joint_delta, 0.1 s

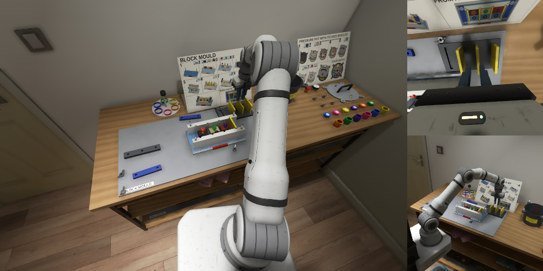R joints 12 45 73 0 63 -24, 698 -130 119, -1 0 -100, 21 -98 -1, 20. Torso joints 452. Base. Camera 0 142 678, 63 -6 -77, -10 -99 0

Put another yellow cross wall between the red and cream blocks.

R502525478500494498500 B500500500
